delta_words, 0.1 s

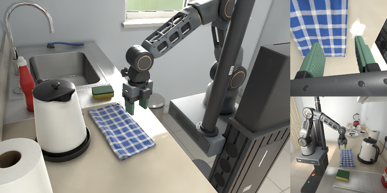R 1 453 637, 0 100 0, 74 0 67, 53. Camera 557, 4 54 84, 100 -7 0

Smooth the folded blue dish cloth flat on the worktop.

R left 4 up 20 away 51 ccw 6 open 7
